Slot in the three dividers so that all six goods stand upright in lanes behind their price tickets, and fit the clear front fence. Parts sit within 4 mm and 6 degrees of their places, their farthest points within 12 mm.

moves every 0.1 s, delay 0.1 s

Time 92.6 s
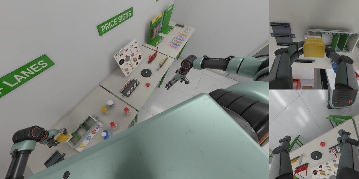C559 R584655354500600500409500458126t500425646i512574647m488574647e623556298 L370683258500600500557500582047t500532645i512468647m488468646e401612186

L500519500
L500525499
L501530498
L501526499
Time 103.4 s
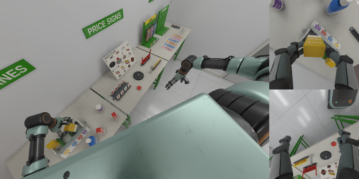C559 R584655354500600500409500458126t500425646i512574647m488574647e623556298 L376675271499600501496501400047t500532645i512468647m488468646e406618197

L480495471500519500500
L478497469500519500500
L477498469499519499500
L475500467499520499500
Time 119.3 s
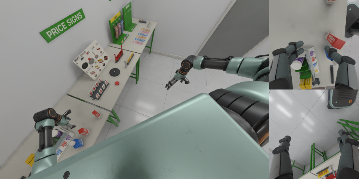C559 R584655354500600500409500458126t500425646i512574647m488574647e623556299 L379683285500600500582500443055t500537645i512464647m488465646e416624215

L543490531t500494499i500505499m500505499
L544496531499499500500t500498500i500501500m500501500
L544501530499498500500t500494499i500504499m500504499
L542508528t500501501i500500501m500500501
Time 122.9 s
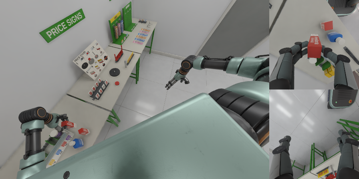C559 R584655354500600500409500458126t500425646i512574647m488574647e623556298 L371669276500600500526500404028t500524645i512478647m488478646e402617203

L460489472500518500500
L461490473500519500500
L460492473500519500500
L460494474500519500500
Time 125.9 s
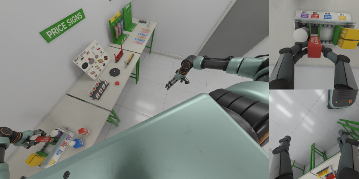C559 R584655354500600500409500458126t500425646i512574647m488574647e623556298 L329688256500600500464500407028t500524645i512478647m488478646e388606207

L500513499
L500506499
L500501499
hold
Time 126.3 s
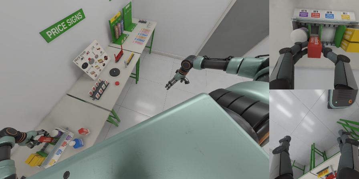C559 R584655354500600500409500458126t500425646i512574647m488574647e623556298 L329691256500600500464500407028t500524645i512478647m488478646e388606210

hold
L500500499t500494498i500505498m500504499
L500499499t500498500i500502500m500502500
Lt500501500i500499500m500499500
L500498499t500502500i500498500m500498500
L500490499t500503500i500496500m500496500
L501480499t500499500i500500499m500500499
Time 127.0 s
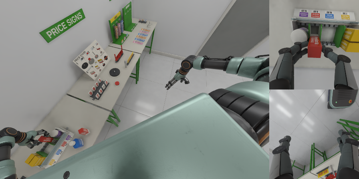C559 R584655354500600500409500458126t500425646i512574647m488574647e623556298 L329690256500600500464500407033t500526645i512476647m488476646e388606209

L503473499t500504500i500495500m500495500
L508471500501502500500t500506500i500493500m500493500
L520474503500506500500
L534481506500509499500t500504500i500495500
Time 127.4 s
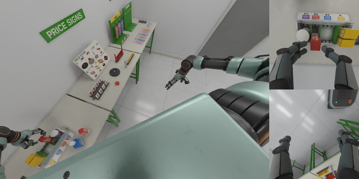C559 R584655354500600500409500458126t500425646i512574647m488574647e623556298 L333679257499600500461500408044t500531645i512470646m488470646e387604200

L545488509500512499500
L551493510500514500500
L553498510500514500500
L553501511500514499500
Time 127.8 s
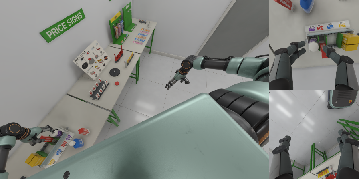C559 R584655354500600500409500458126t500425646i512574647m488574647e623556298 L350675261499600500446500416047t500533645i512468646m488469646e390605193

L552503511500514499500
L553505511500515499500
L552508510500514500500
L550511510500514500500
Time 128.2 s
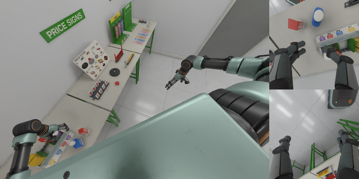C559 R584655354500600500409500458126t500425646i512574647m488574647e623556298 L375678266500600500428500430047t500533645i512468646m488469646e404616192

L547515509500513499500
L539517507500511499500
L527519504500507500500
L514517502500504500500
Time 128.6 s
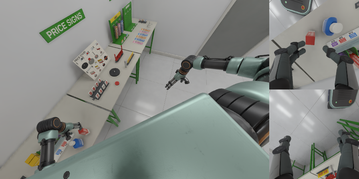C559 R584655354500600500409500458126t500425646i512574647m488574647e623556298 L391685269500600500418500442047t500533645i512468646m488469646e420624195

L505511500
hold
L499500499
hold
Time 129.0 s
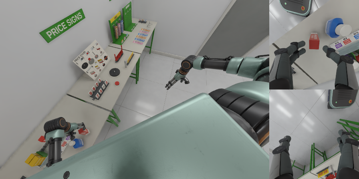C559 R584655354500600500409500458126t500425646i512574647m488574647e623556298 L393688270500600500417500444047t500533645i512468646m488469646e423625196

hold
hold
L500505499
L499512499501499500500t500496500i500504500m500504500
L499518499t500495500i500505500
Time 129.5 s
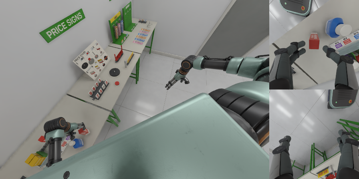C559 R584655354500600500409500458126t500425646i512574647m488574647e623556298 L393689270500600500418500443047t500533645i512468646m488469646e424625197

L500520499m500504500
L500518499t500495500i500505500m500504500
L500514499t500495500i500505500m500504500
L500507499t500495500i500505500m500504500
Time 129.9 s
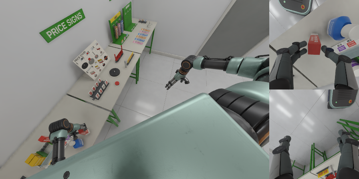C559 R584655354500600500409500458126t500425646i512574647m488574647e623556298 L393697270500600500418500443036t500527645i512474646m488473646e426626198

Lt500495500i500505500m500504500
Lt500501500i500505500m500504500
L499498498t500499500i500501500m500499500
L499491498t500496499i500502499m500501500
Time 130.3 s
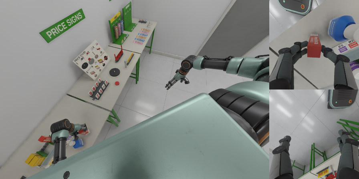C559 R584655354500600500409500458126t500425646i512574647m488574647e623556298 L393698270500600500418500443031t500525646i512478647m488477646e426626198

L499481499t500491498i500503499m500504499
L496467499500498500500t500489497i500506498m500506499
L492458497501496501500t500491497i500507498m500506498
L484454495501494501500t500491497i500508498m500507498
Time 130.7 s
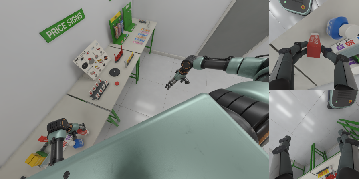C559 R584655354500600500409500458126t500425646i512574647m488574647e623556298 L392688270500600501419500441028t500522645i512477647m488476647e421624195

L477454493501492501500
L469459490501489502500
L464465486501487502500
L460472483501486501500
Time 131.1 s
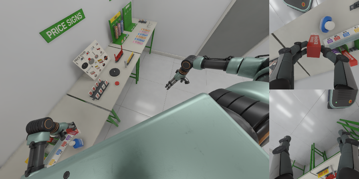C559 R584655354500600500409500458126t500425646i512574647m488574647e623556298 L381671267497600502428499431028t500522645i512477647m488477646e403614188

L456477481502485500500
L454485478501485499500
L452491477500484499500
L453500478500485498500
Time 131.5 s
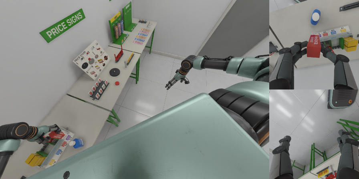C559 R584655354500600500409500458126t500425646i512574647m488574647e623556298 L363662259496600502444500417028t500522645i512477647m488477646e384593181

L454506480500486498500
L457514484499488498500
L463520490499491499500
L476521497499495499500
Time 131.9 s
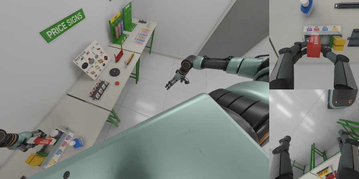C559 R584655354500600500409500458126t500425646i512574647m488574647e623556298 L344667252500600501461501408028t500522645i512477647m488477646e382592184

L486517500
L495509501
hold
hold
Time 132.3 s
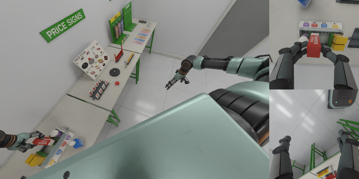C559 R584655354500600500409500458126t500425646i512574647m488574647e623556298 L338673252500600500464500407028t500522645i512477647m488477646e384597188

L501499499
hold
L498502501502499502500
L497505502504498504500
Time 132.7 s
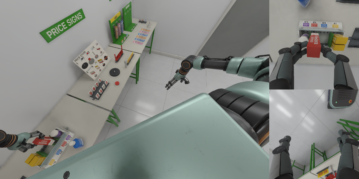C559 R584655354500600500409500458126t500425646i512574647m488574647e623556298 L338673252500600501464500407028t500522645i512477647m488477646e384597189

L498509501
L500511499
L500516499501500500500
L500521499
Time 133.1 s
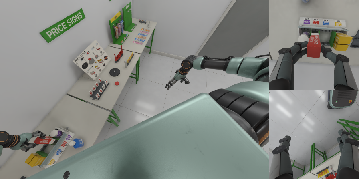C559 R584655354500600500409500458126t500425646i512574647m488574647e623556298 L337677253497600504466502406028t500522645i512477647m488477646e386600189

L500525499
L500526499
L500522499
L501515499
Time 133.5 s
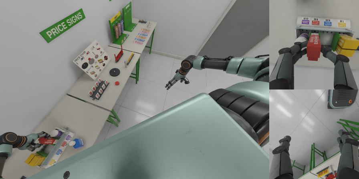C559 R584655354500600500409500458126t500425646i512574647m488574647e623556298 L337688253497600505466503406028t500522645i512477647m488477646e390606194

L501507499
hold
hold
hold
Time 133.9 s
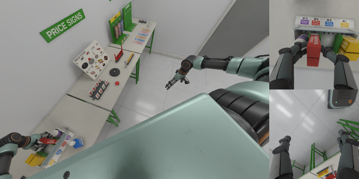C559 R584655354500600500409500458126t500425646i512574647m488574647e623556298 L337691253496600505466503406028t500522645i512477647m488477646e391607195

Lt500494498i500506498m500505499
L500499499t500498500i500502500m500502500
Lt500501500i500499500m500499500
L500497499t500502500i500498500m500498500
L500489499t500503500i500496500m500496500
L501479499t500499500i500500499m500500499
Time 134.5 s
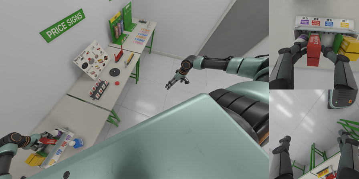C559 R584655354500600500409500458126t500425646i512574647m488574647e623556298 L337690253497600504466503406032t500525646i512476647m488475646e390606194

L504470498500501500500t500505500i500496500m500496500
L511467498499504500500t500512500i500489500m500488500
L526471497499510500500t500513500m500489501
L542480495499515499500m500492500
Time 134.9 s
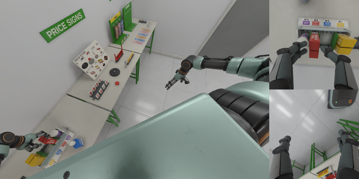C559 R584655354500600500409500458126t500425646i512574647m488574647e623556298 L340678252496600504462502408046t500532646i512469647m488468646e387598185

L550490494498518499500
L554496495498519499500
L556501495498520499500
L553506495498519498500
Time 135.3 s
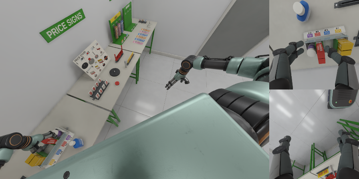C559 R584655354500600500409500458126t500425646i512574647m488574647e623556298 L361675251497600502439500421057t500538646i512464647m488463646e389595176

L550513495498518498500
L544518495499516499500
L530520496500511499500
L516519497500506499500
